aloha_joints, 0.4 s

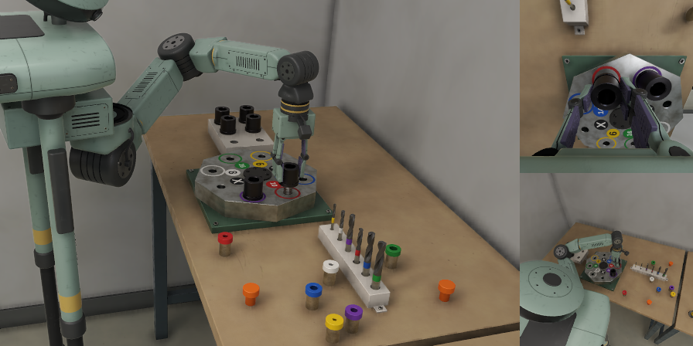R joints -44 112 73 111 63 97 29, 626 -123 121, 0 0 -100, -98 19 0, 43. Torso joints 607. Base. Camera -100 -1281 787, 44 78 -44, 88 -46 5
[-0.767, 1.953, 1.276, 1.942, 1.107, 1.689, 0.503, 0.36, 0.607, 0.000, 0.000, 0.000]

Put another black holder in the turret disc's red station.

[-0.770, 1.925, 1.316, 1.978, 1.146, 1.653, 0.490, 0.28, 0.607, 0.000, 0.000, 0.000]
